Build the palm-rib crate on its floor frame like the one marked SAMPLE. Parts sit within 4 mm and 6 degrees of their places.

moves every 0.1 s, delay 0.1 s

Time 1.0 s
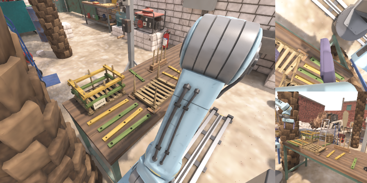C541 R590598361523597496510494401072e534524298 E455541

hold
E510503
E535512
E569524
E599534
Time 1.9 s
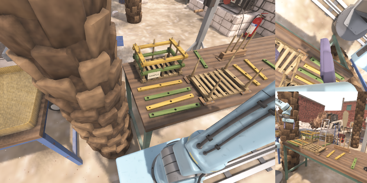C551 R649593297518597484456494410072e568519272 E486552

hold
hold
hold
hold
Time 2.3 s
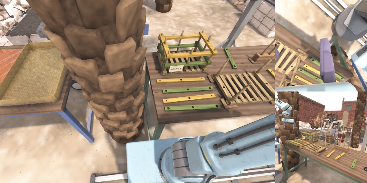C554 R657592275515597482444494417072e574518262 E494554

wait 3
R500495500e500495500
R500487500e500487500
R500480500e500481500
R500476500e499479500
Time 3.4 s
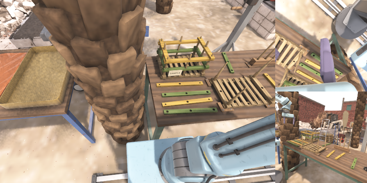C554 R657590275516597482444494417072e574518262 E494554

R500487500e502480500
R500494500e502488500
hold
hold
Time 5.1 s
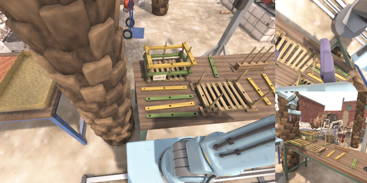C554 R657592275516597482444494417072e571518262 E494554

B499438501
B499435501
B500433500
B500432500
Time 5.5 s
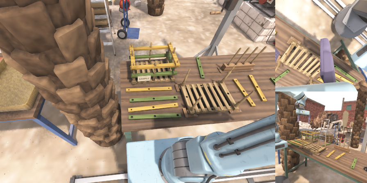C554 R657592275515597482444494417072e570518262 E494554

B500430501
B500431501
B499432500
B499434500
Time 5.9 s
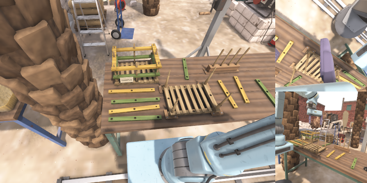C554 R657592275515597482444494417072e570518262 E494554

B500437501
B500440501
B499443500
B499448500
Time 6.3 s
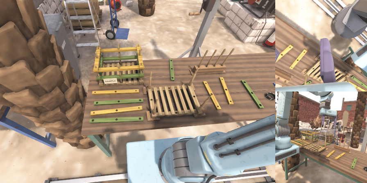C554 R657592275515597482444494417072e571518262 E494554

B500454500
B500460500
B500466501
B500473501
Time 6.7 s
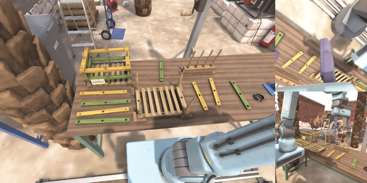C554 R657592275515597482444494417072e572518262 E494554

B500480500
B500487500
B500494500
hold
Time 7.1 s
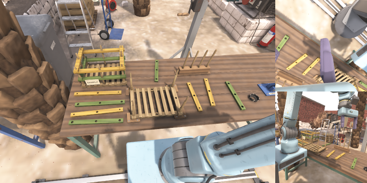C554 R657592275515597482444494417072e574518262 E494554

hold
hold
hold
R501502511500496500500
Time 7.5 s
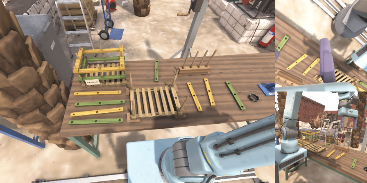C554 R657592275515597482444494417072e574518262 E494554

R501504524500491499500
R501507539499486498500
R499509549499482497500
R496511559499478497500
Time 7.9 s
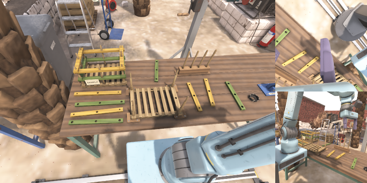C554 R658593285519597484455494411072e576518264 E494554

R492512564500476497500
R487512566500476497500
R483512566500476497500
R478512566501476496500e508505516
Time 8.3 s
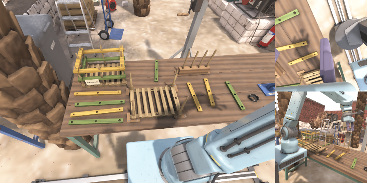C554 R654599316529595492492494401072e580520271 E494554

R473512566501476497500
R469512563501476497500
R464512562502475497500
R460511558502476497500
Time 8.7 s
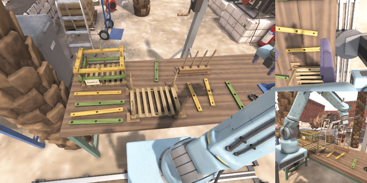C554 R644604341534594503523494403072e583523279 E494554

R457511555502477498500
R453511553503476498500
R449511550503476498500
R445511546503477498500
